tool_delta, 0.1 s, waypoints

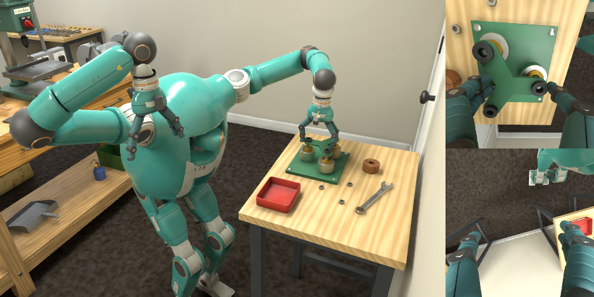R -190 430 789, 0 100 0, 68 0 73, 126, tips 0 -75 146, 12 74 147, -12 74 147. L 308 644 1136, -2 100 3, -88 -3 47, 88, tips 0 53 146, 12 -52 147, -12 -51 147. Base. Camera 1591, -3 50 87, 100 5 0

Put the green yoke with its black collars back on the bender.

R501499500500500500500 L500500506501500501486t500476498i500519499m500518499 B500500500
